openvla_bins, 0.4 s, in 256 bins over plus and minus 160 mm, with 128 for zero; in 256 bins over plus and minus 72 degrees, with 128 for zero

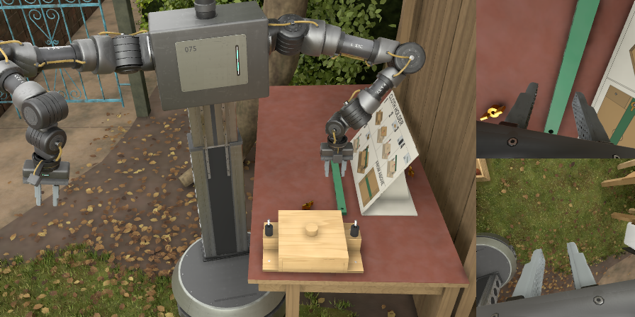R -524 115 1298, -21 82 54, -96 -6 -28, 31. L 353 52 1727, 6 80 59, 100 -1 -8, 46. Base. Camera 1968, -5 -80 -59

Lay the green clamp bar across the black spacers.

128 128 128 128 128 128 71 140 134 145 128 128 128 107 128 128 128
